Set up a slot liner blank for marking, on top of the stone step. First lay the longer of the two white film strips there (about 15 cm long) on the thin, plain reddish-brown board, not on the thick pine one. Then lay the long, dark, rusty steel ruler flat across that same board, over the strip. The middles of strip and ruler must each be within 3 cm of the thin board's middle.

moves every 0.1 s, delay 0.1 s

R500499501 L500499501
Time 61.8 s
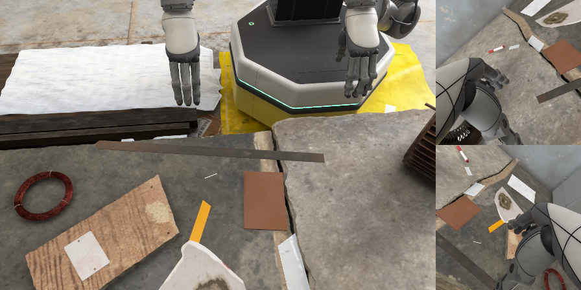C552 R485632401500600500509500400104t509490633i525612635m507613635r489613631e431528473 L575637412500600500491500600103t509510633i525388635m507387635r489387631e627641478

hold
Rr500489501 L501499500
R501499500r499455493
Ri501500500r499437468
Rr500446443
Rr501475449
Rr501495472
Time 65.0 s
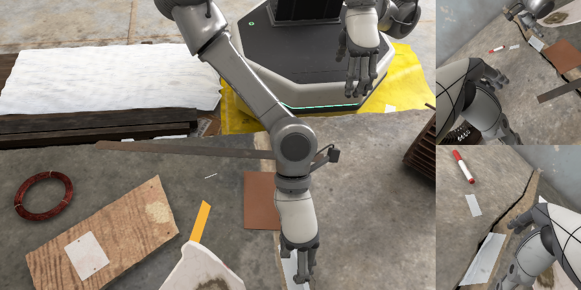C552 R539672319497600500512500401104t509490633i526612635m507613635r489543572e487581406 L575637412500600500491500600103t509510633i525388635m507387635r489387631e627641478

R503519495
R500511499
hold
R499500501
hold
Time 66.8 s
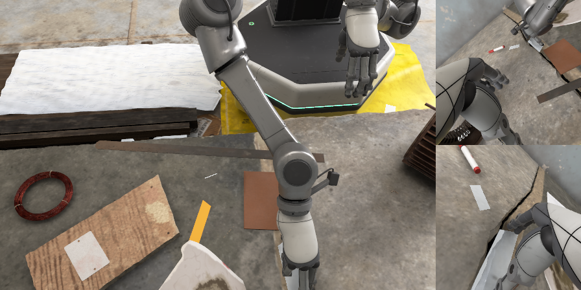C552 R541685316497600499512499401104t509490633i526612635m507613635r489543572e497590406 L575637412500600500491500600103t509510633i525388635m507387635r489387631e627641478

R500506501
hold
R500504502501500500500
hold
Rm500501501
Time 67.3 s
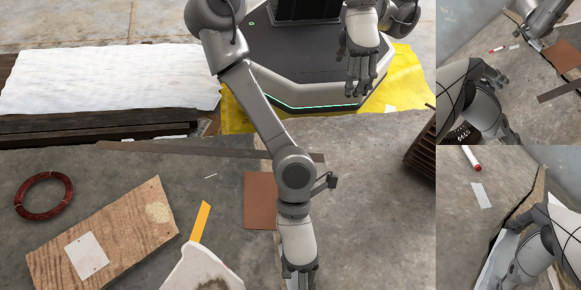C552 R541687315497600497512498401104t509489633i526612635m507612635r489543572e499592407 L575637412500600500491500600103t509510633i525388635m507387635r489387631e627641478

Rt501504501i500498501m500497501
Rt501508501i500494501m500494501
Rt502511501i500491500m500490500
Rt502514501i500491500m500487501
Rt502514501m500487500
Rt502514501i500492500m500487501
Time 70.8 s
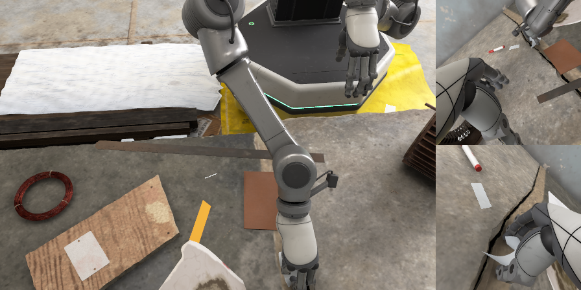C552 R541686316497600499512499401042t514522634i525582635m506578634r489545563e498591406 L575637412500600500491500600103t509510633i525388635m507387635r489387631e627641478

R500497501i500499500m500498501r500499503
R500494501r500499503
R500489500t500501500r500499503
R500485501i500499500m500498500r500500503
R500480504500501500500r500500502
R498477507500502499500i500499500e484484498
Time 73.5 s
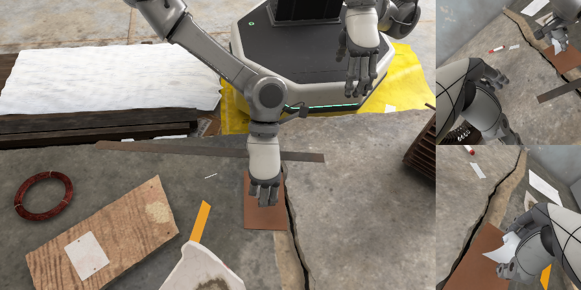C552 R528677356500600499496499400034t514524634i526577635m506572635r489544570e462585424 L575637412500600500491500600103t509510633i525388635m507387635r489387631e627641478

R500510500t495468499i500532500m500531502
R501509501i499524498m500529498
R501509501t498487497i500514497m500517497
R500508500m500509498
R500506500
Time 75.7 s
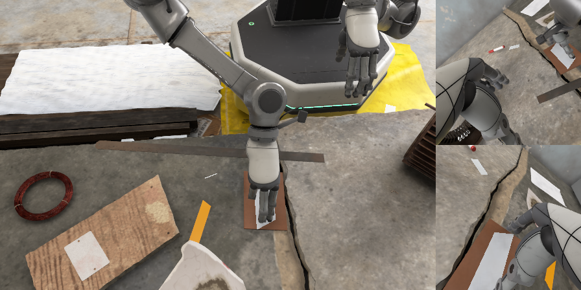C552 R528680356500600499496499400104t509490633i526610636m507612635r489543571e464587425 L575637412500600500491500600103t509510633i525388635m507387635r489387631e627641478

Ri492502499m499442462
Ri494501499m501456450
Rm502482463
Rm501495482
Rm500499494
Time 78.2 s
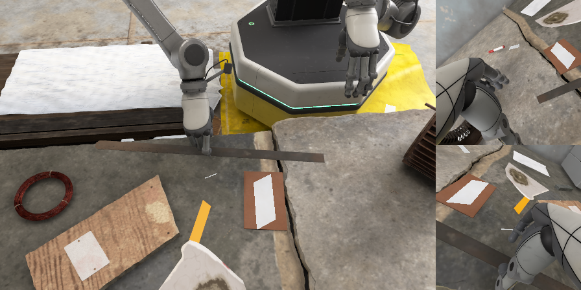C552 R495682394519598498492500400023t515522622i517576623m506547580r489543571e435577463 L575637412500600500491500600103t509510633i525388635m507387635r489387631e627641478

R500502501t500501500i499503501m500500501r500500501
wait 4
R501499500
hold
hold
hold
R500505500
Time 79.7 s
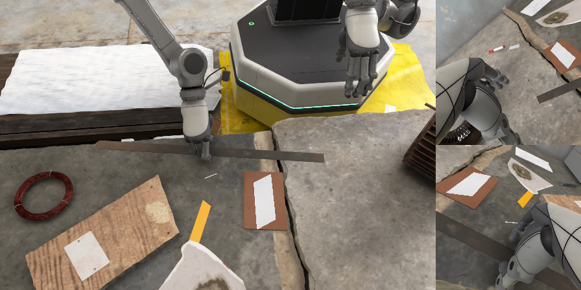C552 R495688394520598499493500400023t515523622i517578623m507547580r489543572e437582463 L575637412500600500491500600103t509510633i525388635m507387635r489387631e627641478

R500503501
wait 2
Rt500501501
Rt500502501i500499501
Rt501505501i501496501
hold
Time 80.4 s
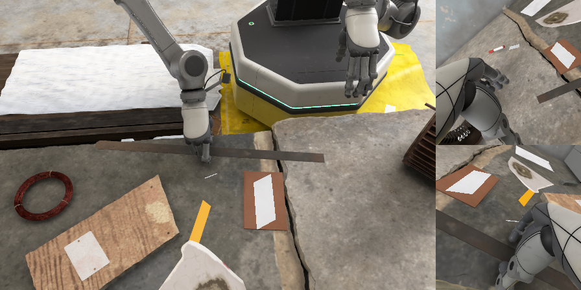C552 R495689394519598498493500400023t515523622i517578623m507547580r489543572e437583464 L575637412500600500491500600103t509510633i525388635m507387635r489387631e627641478

Ri501495500
Rt501505500i500495500
Rt501505500i500495500
R501503501i500495500
Rt501505500
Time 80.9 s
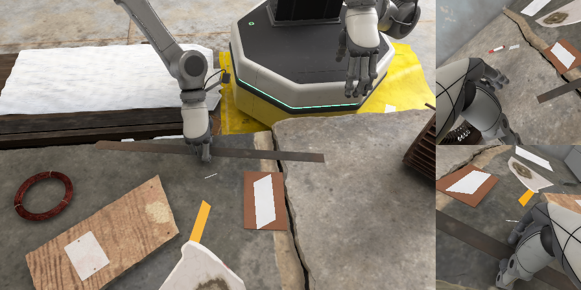C552 R495689394519598498493500400016t516528622i518573623m507547580r489543572e437583464 L575637412500600500491500600103t509510633i525388635m507387635r489387631e627641478

Rt500500501i500496500
Ri501495500
Rt500499500
Ri501496500
Ri500496500
hold
Ri500496501
Ri500496501
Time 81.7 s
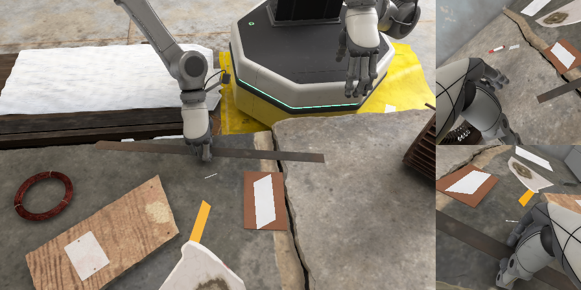C552 R495689393519598498493500400013t516528622i518567623m507547580r489543572e437583463 L575637412500600500491500600103t509510633i525388635m507387635r489387631e627641478

hold
Rt500503500i500498499
Rt500509498i501492496m500500497r500500497
Rt501514496i502487493
Rt501515496i503485493m500500496r500500497
Rt501515496m500500497r500500497
Rt501515496m500500497r500500497
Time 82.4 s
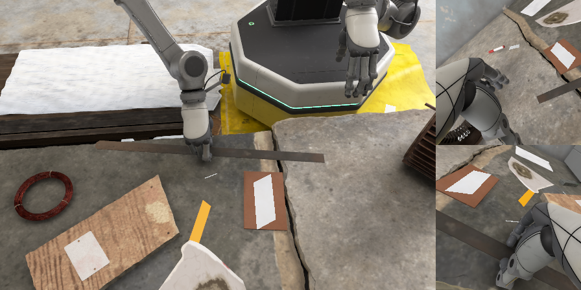C552 R495689394519598498493500400013t516528622i518567623m507547577r489543568e437583463 L575637412500600500491500600103t509510633i525388635m507387635r489387631e627641478

Rt501515496m500500497r500500497
Rt501515496m500500497r500500497
Rt501515496m500500497r500501497
R501500502t501515496m500500497r500501497
R501498502t501515496m500500497r500501497
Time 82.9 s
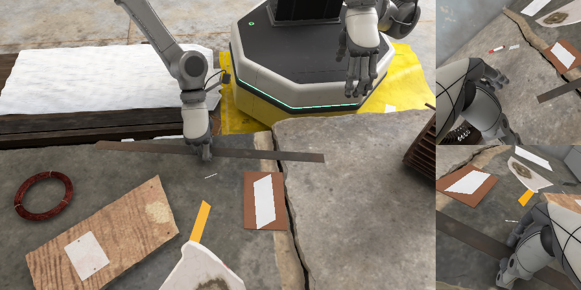C552 R495689394519598498492500400012t516528622i519567623m507547572r489544563e437583463 L575637412500600500491500600103t509510633i525388635m507387635r489387631e627641478

R501494502t501515496m500500497r500501498
R502489500t501512496i502487494m500501498
R503486497500501500500t501508498i501492497m500501498r500501499
R504486495500502500500t500506498i500493497r499502499
R508487491500503500500t501508498i501492497m500501499
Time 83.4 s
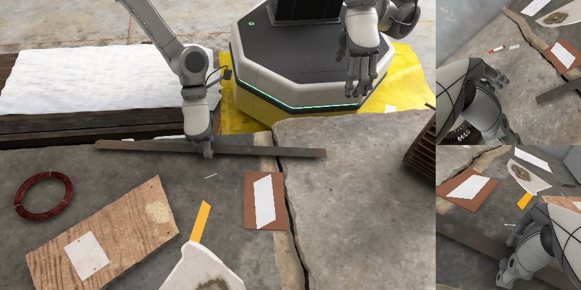C552 R496685393520598499492500400013t516528622i519567624m507548568r489546561e437580463 L575637412500600500491500600103t509510633i525388635m507387635r489387631e627641478

R512489488500504500500t501510497i501490496
R515492486500504501500t501512497i502489495
R516494485500505501500t501513496i502487494
R518494482500506500500t501515495i503486493e511508481
R519495480499507500500t501516495i503485493e513509479
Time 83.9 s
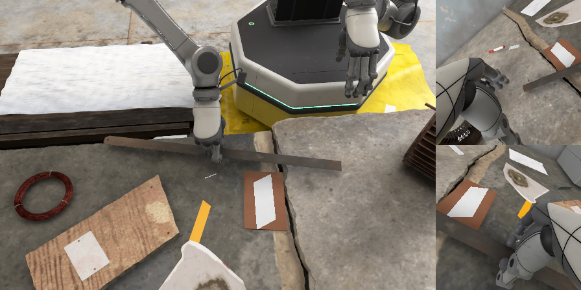C552 R503681386519598497483501401013t516528622i518567624m507549567r488547560e439581457 L575637412500600500491500600103t509510633i525388635m507387635r489387631e627641478

R521496478499507501500t502517495i503484492e516514479
R523498477500507501500t501517495e518516479
R523498476500507500500t501517495e520516478
R523498476500508500500t502517494e521515478
R522500478500507501500t502517494e521515479
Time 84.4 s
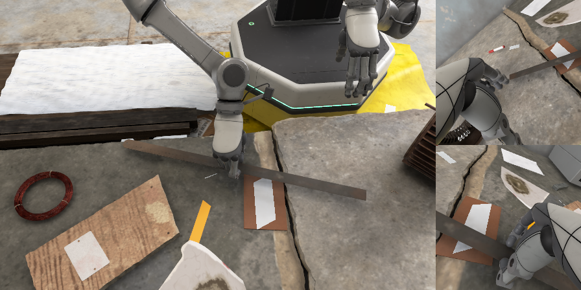C552 R514681373519598495470501405013t516528623i519567624m507549567r488547560e448588445 L575637412500600500491500600103t509510633i525388635m507387635r489387631e627641478

R521501480499507501500t502517494e521515482
R518501481499506500500t502517494
R517501483500505500500t502517494
R515502485500503501500t502517494
R514503486t502517494
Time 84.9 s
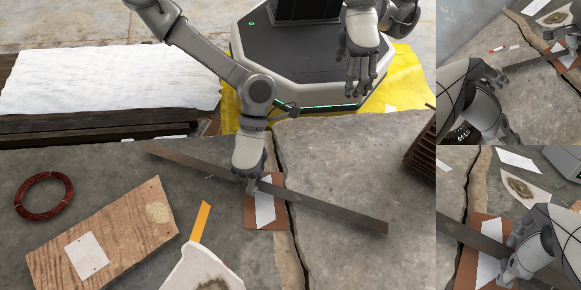C552 R525682363518598493460501408013t516528623i519567624m507549567r488547560e458595436 L575637412500600500491500600103t509510633i525388635m507387635r489387631e627641478

R512504488t502517494
R509505491t502517494
R506506494t502517494
R504507497t502517494
R501506499t502517494e505503498
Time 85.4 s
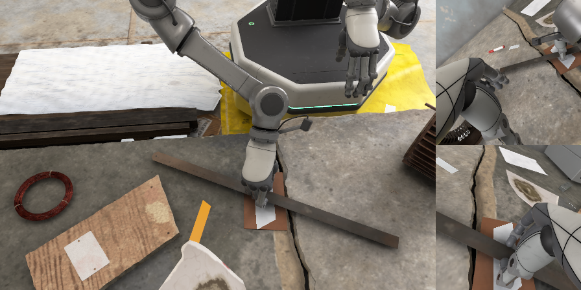C552 R529686357517598493459500409013t516528623i519567624m507549567r488547560e465599432 L575637412500600500491500600103t509510633i525388635m507387635r489387631e627641478

R500504500t502517494e503502499
R500501500t502517494e502502499
Rt502517494e501501500
Rt502517494
Rt502517494
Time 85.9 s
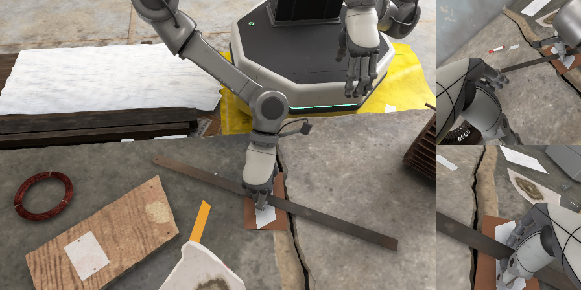C552 R530688357517598493459500409013t516528623i519567624m507549567r488547560e467601432 L575637412500600500491500600103t509510633i525388635m507387635r489387631e627641478

Rt501513496i502488495
Rt500504499i500496499
Rt500499500i500501500
hold
Rt500498500
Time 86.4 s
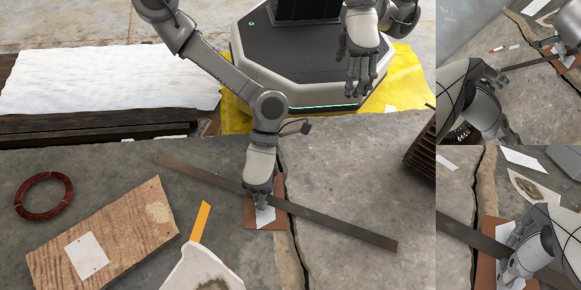C552 R530688357517598492459500409013t516528623i518567624m507549567r488547560e467601432 L575637412500600500491500600103t509510633i525388635m507387635r489387631e627641478

Rt500497500i500504500m500499503r500499502
Rt499495500i499508500m500498507r500499505
Rt499492500i498511500m500498508r500499505
Ri498509499m500499508r500499506
Rt500497499m500500506r501499505
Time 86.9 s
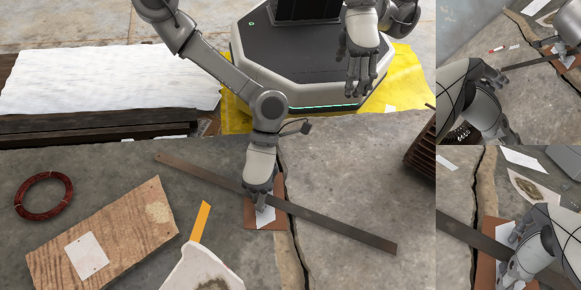C552 R530688357517598493459500409024t515521623i517577624m507547575r488546565e467600432 L575637412500600500491500600103t509510633i525388635m507387635r489387631e627641478

Rr501498505
Rt500502500
Rm500500501r500499502
hold
hold
hold
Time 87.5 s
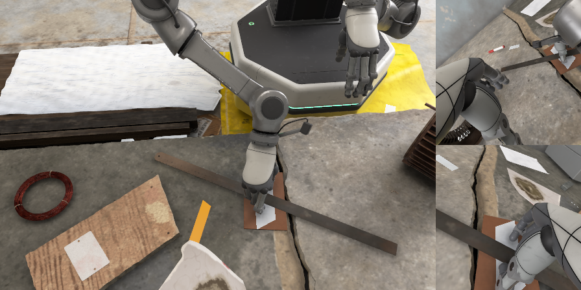C552 R530688357517598493459500409026t515521622i517580623m507547580r489544571e467600432 L575637412500600500491500600103t509510633i525388635m507387635r489387631e627641478

R500497500
R500494500
R501489501
R501483502
R501477503e492488497
R502471507e490485497
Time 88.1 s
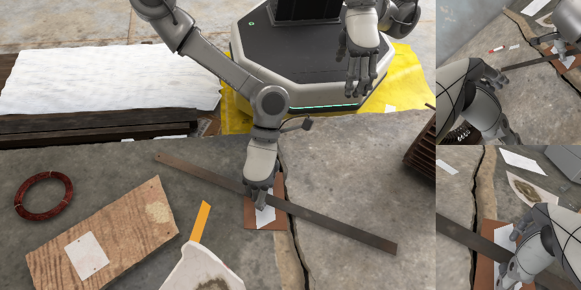C552 R530684357517598492459500409026t515521622i517580623m507547580r489544571e465599432 L575637412500600500491500600103t509510633i525388635m507387635r489387631e627641478

R504467511e489485499
R506467516e490486500
R507470520500500500500e491488501
R507476520
R506483517
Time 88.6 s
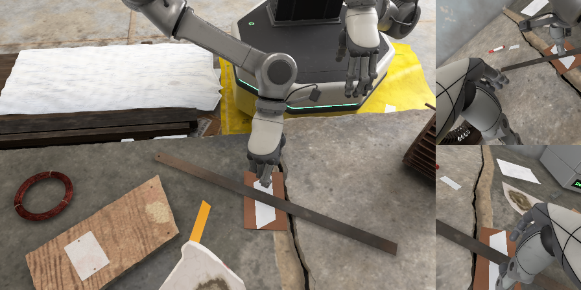C552 R532668364517598492459500409026t515521622i517580623m507547580r489544571e459591431 L575637412500600500491500600103t509510633i525388635m507387635r489387631e627641478

R504491510
hold
R500499501
hold
hold
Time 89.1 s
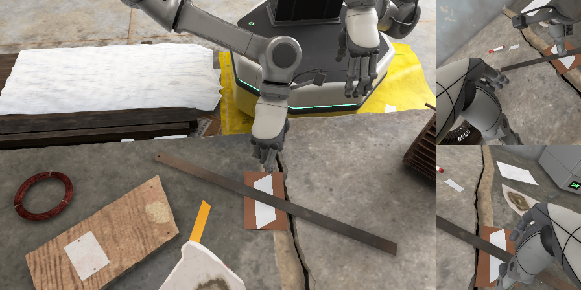C552 R534663369517598492459500409026t515521622i517580623m507547580r489544571e458590432 L575637412500600500491500600103t509510633i525388635m507387635r489387631e627641478

hold
hold
hold
hold
hold
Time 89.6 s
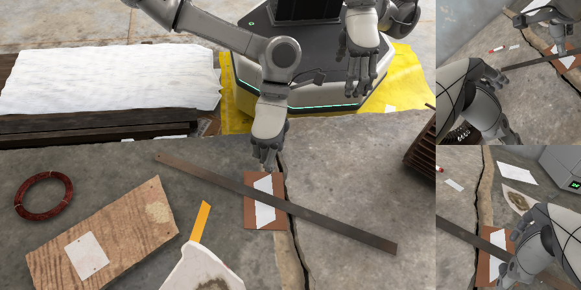C552 R533663369517598492459500409026t515521622i517580623m507547580r489544571e458590432 L575637412500600500491500600103t509510633i525388635m507387635r489387631e627641478

done
